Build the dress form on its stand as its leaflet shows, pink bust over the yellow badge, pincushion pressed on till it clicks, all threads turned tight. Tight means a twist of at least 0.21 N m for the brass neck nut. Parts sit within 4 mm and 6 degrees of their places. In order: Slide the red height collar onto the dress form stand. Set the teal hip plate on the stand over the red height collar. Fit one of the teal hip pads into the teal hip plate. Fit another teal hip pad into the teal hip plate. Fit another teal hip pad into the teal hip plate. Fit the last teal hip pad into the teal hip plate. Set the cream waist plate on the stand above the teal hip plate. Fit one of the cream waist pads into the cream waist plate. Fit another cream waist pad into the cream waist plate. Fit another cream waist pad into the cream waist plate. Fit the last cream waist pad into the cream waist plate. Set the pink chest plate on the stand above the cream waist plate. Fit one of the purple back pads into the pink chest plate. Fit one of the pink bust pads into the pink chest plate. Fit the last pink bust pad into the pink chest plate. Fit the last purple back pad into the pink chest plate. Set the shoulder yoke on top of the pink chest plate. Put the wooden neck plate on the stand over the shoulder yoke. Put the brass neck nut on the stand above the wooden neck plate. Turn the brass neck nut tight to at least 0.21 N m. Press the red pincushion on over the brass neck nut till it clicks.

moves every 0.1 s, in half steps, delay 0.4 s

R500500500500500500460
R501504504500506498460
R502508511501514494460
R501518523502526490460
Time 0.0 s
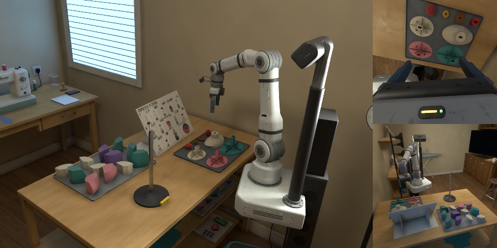C524 R546668679501600501531499595110e591580603

R501528531506540485460
R501538539509550481468
R500540543511554480500
R500542545515556481500
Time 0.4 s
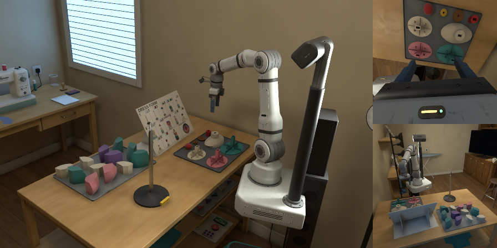C524 R547669680503600501537498593084e590580604

R500544545519556482500
R498544545521556482500
R495544546525556483500
R495546546527554484500
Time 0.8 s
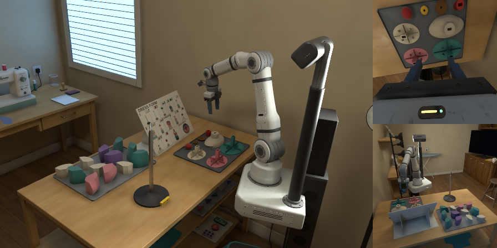C524 R547677688516599504566486574055e584583612

R496546544530552487500
R494546544531552489500
R492546543535550490500
R489548545537550490500
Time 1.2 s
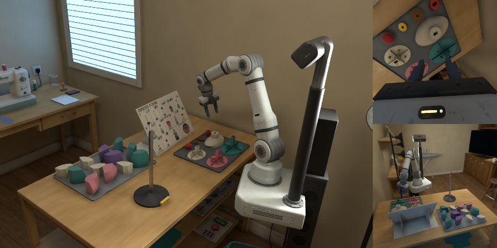C524 R546686698531595510586468540048e576589622

R488548542539548493500
R488548542542546496500
R486550542544544498500
R482550541546542499500
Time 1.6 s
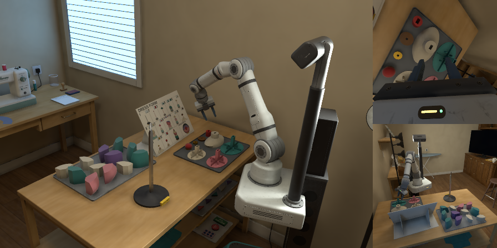C524 R545695707543589517590456499048e568596631

R482552539547542501500
R481552537550540504500
R479552536552536508500
R481554535547532509500
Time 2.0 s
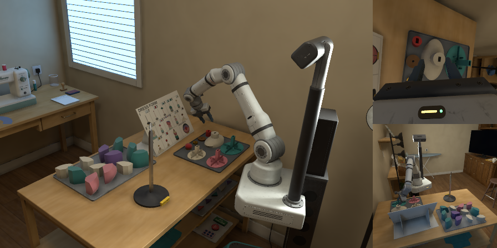C524 R542705715552581526582460459048e560605638

R490554535541526508500
R501548529531518507500
R511540523518510504500
R515526516508504502500
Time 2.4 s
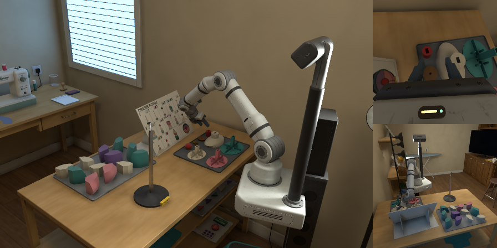C524 R537717724559571539565486426048e550618646

hold
hold
hold
hold
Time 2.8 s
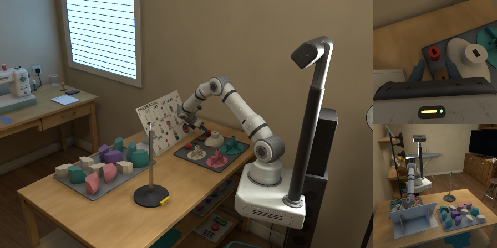C524 R538725729561567543558500419048e547625650

R514506510500502500500
R527514517502504499500
R535526525
R533530524
R530528522
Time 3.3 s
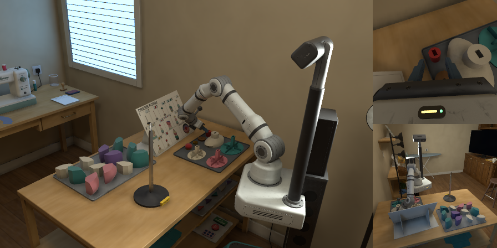C524 R539726729560567544559500419048e547625650

R525524516500500500500
R514514510
hold
R500500500
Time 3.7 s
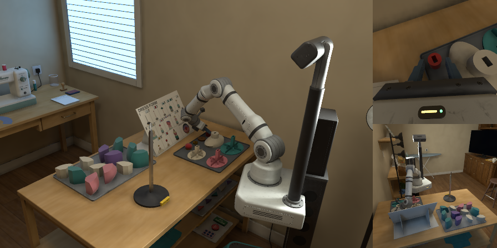C524 R544730733562566543557500418048e549628654

hold
hold
R500500500500500500493
hold
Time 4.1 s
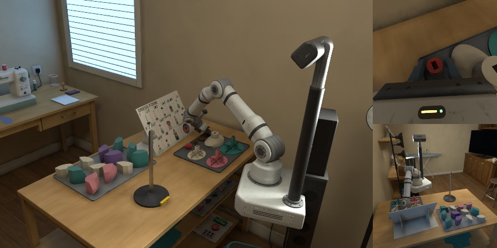C524 R548733736562566543557500418048e550631656

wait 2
R500498500500500500493
hold
R500500500500500500493
hold
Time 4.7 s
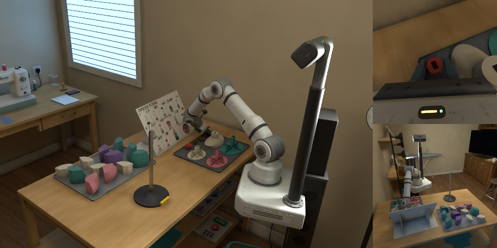C524 R548734736562566543557500418041e550631656

R500500500500500500493
hold
hold
hold
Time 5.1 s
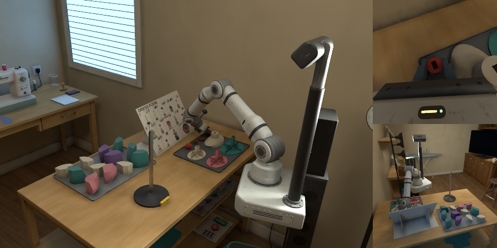C524 R548733736562566543557500418033e550631656

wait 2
R500488498
R500466498
R488448491496496501500
R467444476485488501500
R441448455475476502500
R415452434464466504500
R400452419460458505500
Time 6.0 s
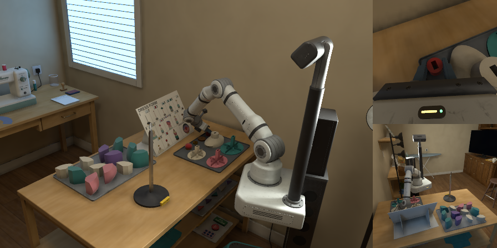C524 R548731736562566543557500418033e551629655

R396454409459452507500
R397454406461450507500
R400452402463448510500
R402452401465446510500
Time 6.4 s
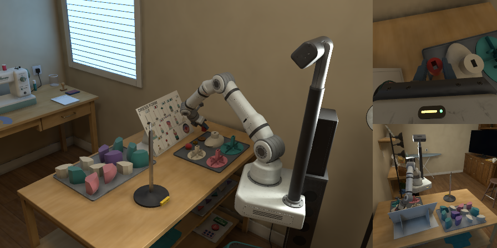C524 R537720728555573541569489428033e550619647

R407452398467444511500
R412450395471444511500
R416448394472442512500
R419446392476442515500
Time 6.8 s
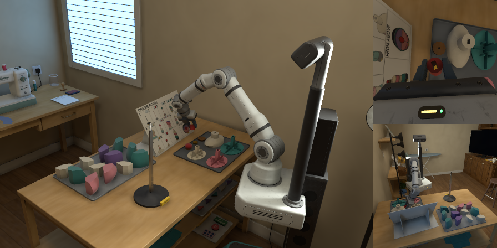C524 R516711709538585536589477461033e549609634

R424444389478440515500
R428442388480440516500
R433440385481440518500
R437440384483440519500
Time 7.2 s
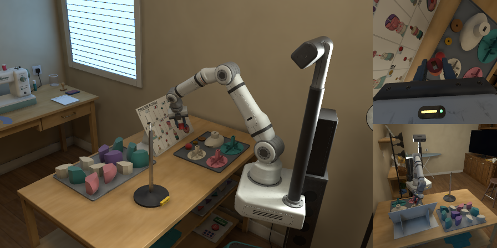C524 R496699685516595527598481509033e553598619

R442438383487440520500
R448436383489440522500
R454434382491440522500
R458432381492440525500
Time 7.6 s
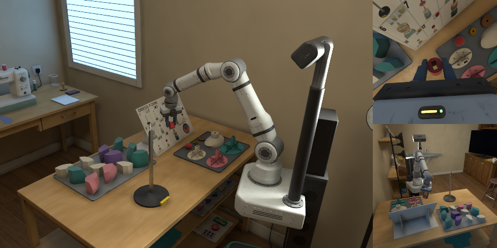C524 R482688662496598517587495549033e558591609

R463430380496440526500
R469428380497440528500
R475426381499442529500
R481424382499442531500
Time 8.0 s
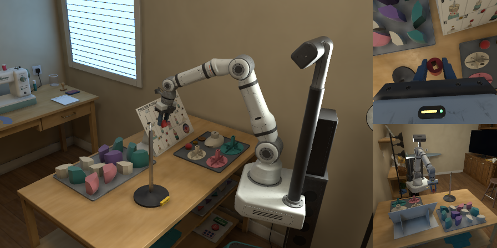C524 R473677642479598506563508577033e564587602

R487422382501444531500
R493420383502444533500
R499420383504446536500
R505418386505446538500
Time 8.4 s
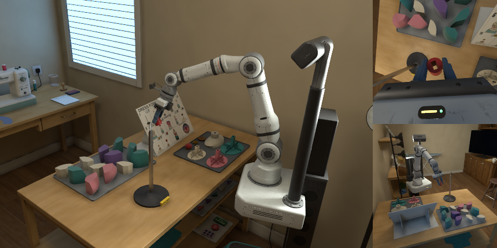C524 R466661614460591491519518597033e576582592

R512418390505448538500
R511428402506456536500
R505450419505464530500
R493482443503476521500
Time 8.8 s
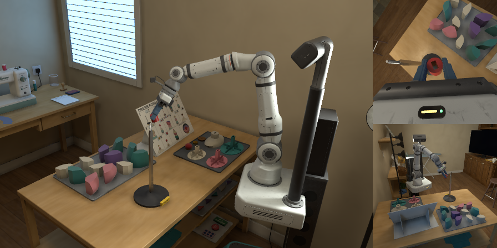C524 R465647594448582477482516597033e584580588

R481508469501486513500
R479518487
R486512497500498502500
hold
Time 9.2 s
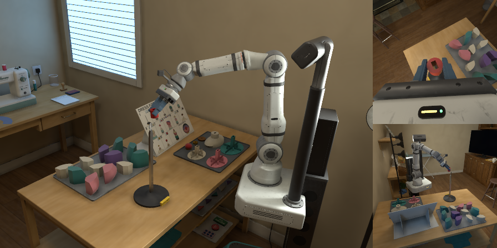C524 R467633574439570462450503587033e593578585

hold
hold
R501508496
R502514492500498500500
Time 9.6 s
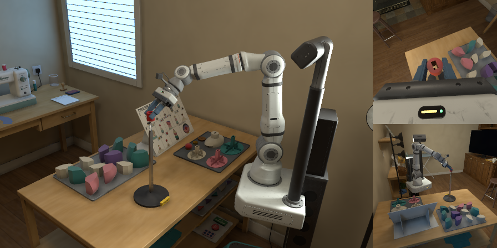C524 R463635569438566459444500583033e591578585

R502520492
R500522498
R500524500
R500528500
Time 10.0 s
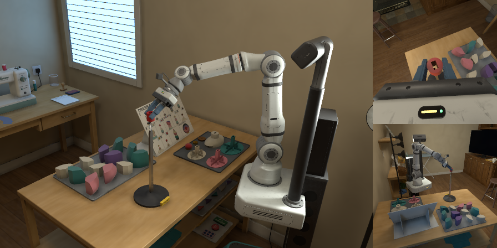C524 R463636569438566459445500583033e591578585

R500532500
R500532500
R502532500
R502534500
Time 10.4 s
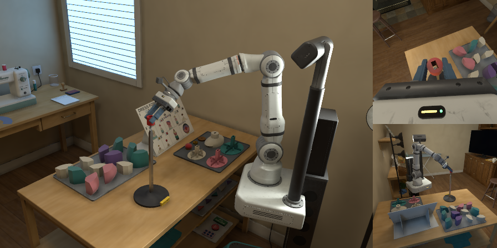C524 R464641568438566458444500583033e589579585

R500536500
R500542500
R501558502
R501574502
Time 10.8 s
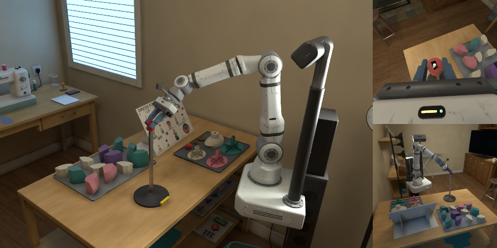C524 R464647568438566458444500583033e588579586

R501588502
R501594502
R501594502
R501594502
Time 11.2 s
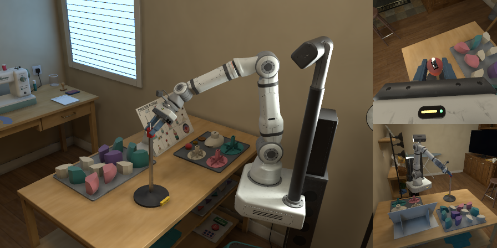C524 R463655568438566458444500583033e584579586

R501594502
R501594502
R501596502
R501594502
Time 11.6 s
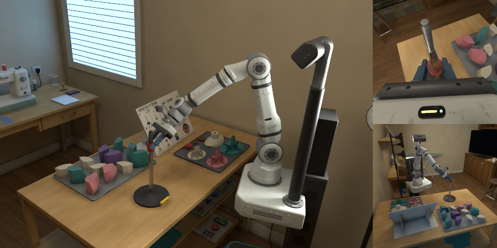C524 R463674568438566457443500582033e575581587

R500594502
R500594502
R500594502
R500592502
